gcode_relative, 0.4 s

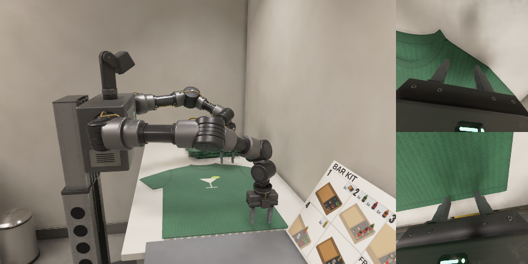R 641 -312 837, 0 0 -100, 100 2 0, 56. L 634 314 835, 0 0 -100, 100 1 0, 56. Base. Camera 314 -1234 1470, 9 96 -27, 100 -10 -2

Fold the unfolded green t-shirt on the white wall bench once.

T1 G91 G1 X0.5 Y-0.5 Z-1.4 A0.1 B0.1 C-0.4 S55.8
T2 G91 G1 X0.5 Y0.1 Z-1.6 A0.2 B0.3 C-0.3 S56.0
